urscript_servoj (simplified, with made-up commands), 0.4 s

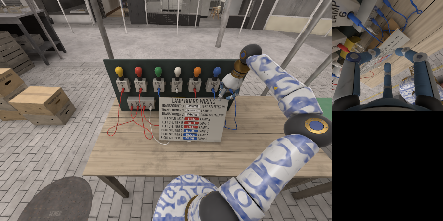R joints 63 59 93 74 121 -92 4, 575 -169 320, 16 6 -99, -97 -19 -17, 40, tips 0 -28 147, 24 14 147, -24 14 147. Torso joints 569. Base. Head 0 46. Camera 21 150 775, 70 0 -72, 0 -100 0
servoj([1.0917, 1.0215, 1.6303, 1.2886, 2.1108, -1.5971, 0.0716])
rq_move(184)
set_thumb([0.000, -0.028, 0.147])
set_index([0.024, 0.014, 0.147])
set_middle([-0.024, 0.014, 0.147])
set_torso([0.569])
set_base([0.000, 0.000, 0.0000])
set_head([-0.0005, 0.8007])

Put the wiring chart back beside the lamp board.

servoj([1.2507, 1.1046, 1.6971, 1.2335, 2.0847, -1.5767, -0.3351])
set_base([0.000, 0.000, -0.0001])
set_head([-0.0027, 0.8003])
